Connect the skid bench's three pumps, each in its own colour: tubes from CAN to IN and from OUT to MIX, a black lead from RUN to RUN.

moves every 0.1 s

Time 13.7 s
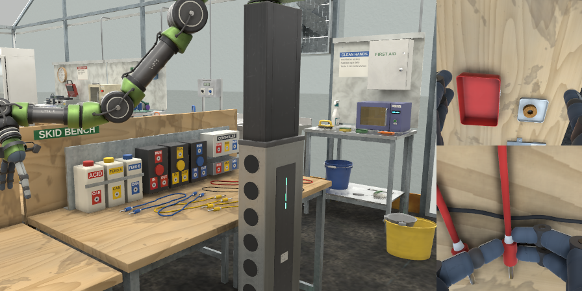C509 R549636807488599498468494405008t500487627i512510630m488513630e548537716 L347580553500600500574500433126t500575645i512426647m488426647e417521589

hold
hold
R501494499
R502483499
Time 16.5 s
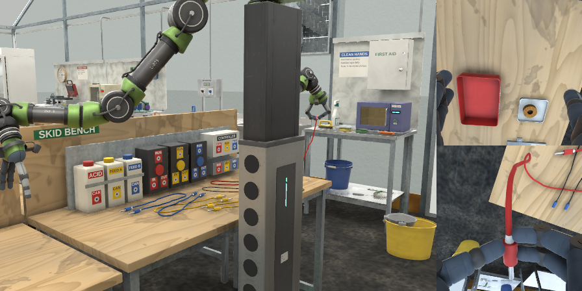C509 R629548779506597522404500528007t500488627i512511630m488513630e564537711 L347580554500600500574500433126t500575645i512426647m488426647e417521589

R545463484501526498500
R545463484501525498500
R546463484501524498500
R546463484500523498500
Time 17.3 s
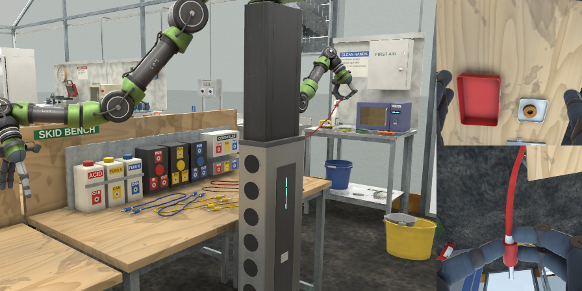C509 R660523769520596517432502573007t500488627i512511630m488513630e587524726 L347580554500600500574500433126t500575645i512426647m488426647e417520589

R528477489500509499500
R521483492500506499500
R512490495
R506495497
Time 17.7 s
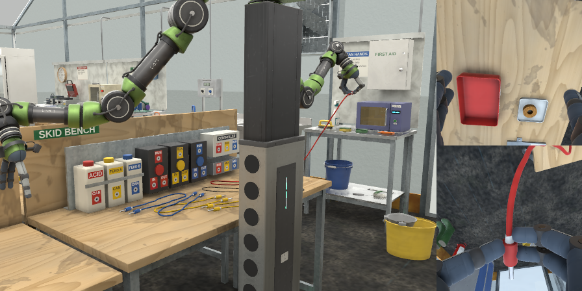C509 R667517766523596515437502578007t500488627i512511630m488513630e594519728 L347580554500600500574500433126t500575645i512426647m488426647e417520589

hold
hold
hold
hold
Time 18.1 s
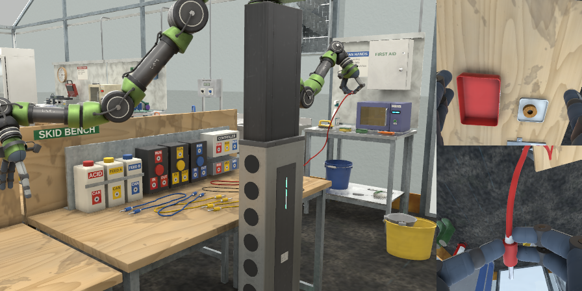C509 R667517766523596515437503578007t500488626i512511630m488513630e594519728 L347580554500600500574500433126t500575645i512426647m488426647e417521589

hold
R500500499
hold
hold
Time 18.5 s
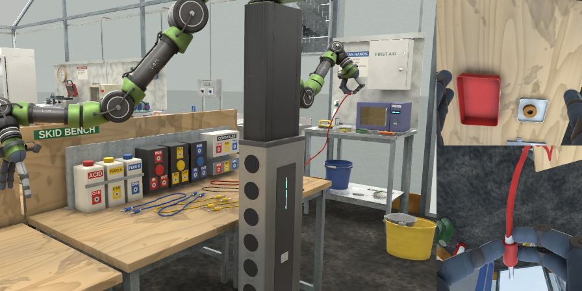C509 R667517766523596515437503578007t500488626i512511630m488513630e594519728 L347580554500600500574500433126t500575645i512426647m488426647e417521589

hold
hold
hold
hold
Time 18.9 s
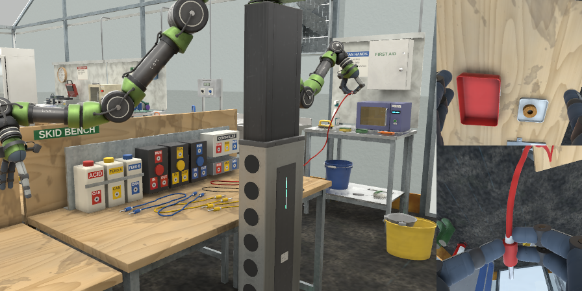C509 R667517766523596515437503578007t500488626i512511630m488513630e594519728 L347580554500600500574500433126t500575645i512426647m488426647e417521589

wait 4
R497490499502500498500
R494480500504500496500
R489467501507500492500
R486460501509500488500
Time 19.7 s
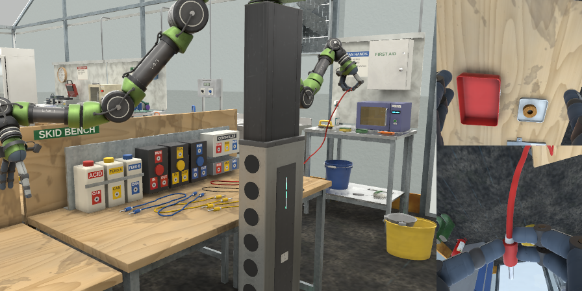C509 R665511767527594519438502578007t500488626i512511630m488513630e593519728 L347580554500600500574500433126t500575645i512426647m488426647e417521589

R484455501511500485500
R483455502511500484500
R484457502511500485500
R486461502509500487500
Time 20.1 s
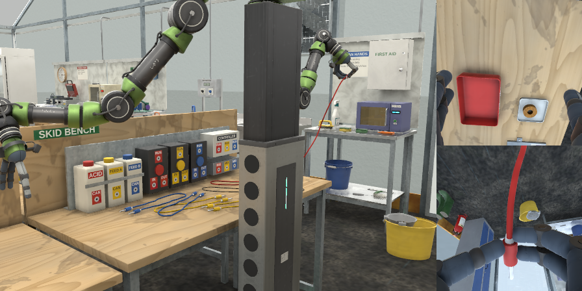C509 R660495768544584531438504578007t500488626i512511630m488513630e590520730 L347580554500600500574500433126t500575645i512426647m488426647e417521589

R489467501507500491500
R493474501505500494500
R496484500
R499493500
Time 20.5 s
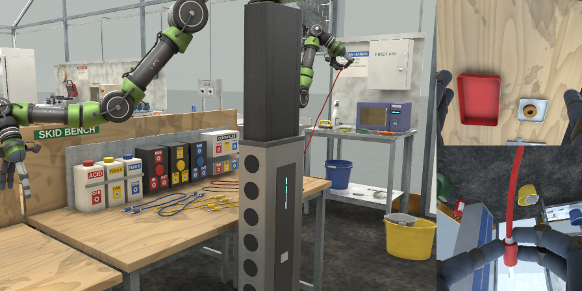C509 R656485769552577537438504579007t500488626i512511630m488513630e589519732 L347580554500600500574500433126t500575645i512426647m488426647e417521589

hold
hold
hold
hold
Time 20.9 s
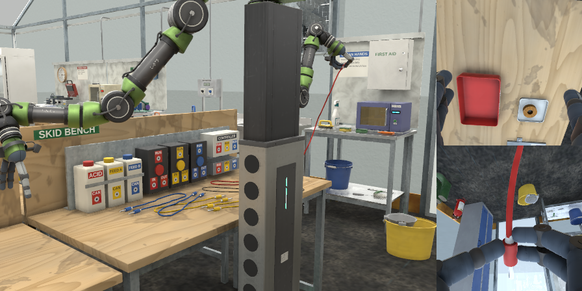C509 R656485769552577537438504579007t500488626i512511630m488513630e589519733 L347580554500600500574500433126t500575645i512426647m488426647e417521589

hold
R502500498
hold
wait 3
R499491494502500498500
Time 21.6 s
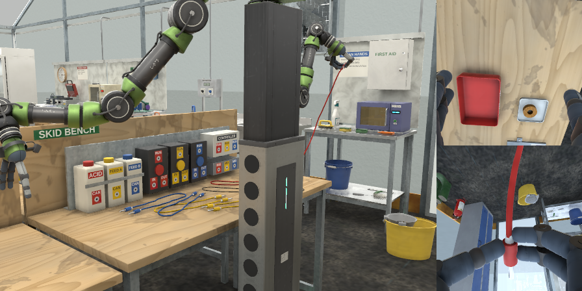C509 R656485769552577537438504579007t500488626i512511630m488513630e589519733 L347580554500600500574500433126t500575645i512426647m488426647e417521589

R497481489503500496500
R495472484505500493500
R494468483506500492500
R494470484506500492500
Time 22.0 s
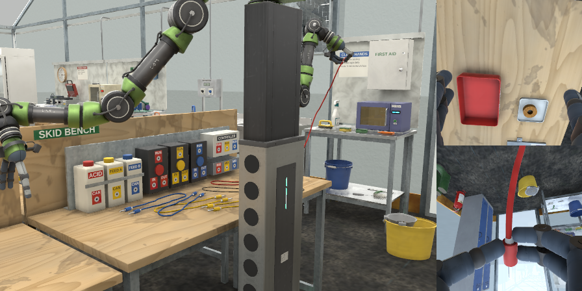C509 R655477765557571541439504579007t500488626i512511630m488513630e591518733 L347580554500600500574500433126t500575645i512426647m488426647e417521589

R495475487504500494500
R498485492
R500493496
hold
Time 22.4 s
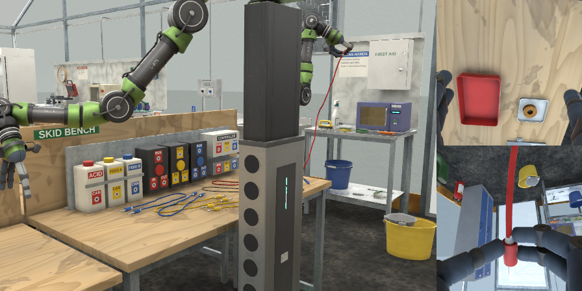C509 R653470761561566543439504579007t500488626i512511630m488513630e592516734 L347580554500600500574500433126t500575645i512426647m488426647e417521589

hold
hold
hold
hold
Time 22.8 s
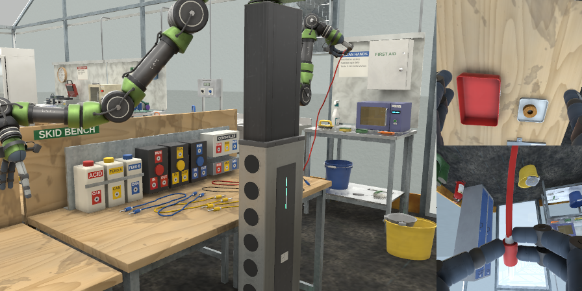C509 R653470761561566543439504579007t500488626i512511630m488513630e592516734 L347580554500600500574500433126t500575645i512426647m488426647e417521589

hold
hold
hold
hold
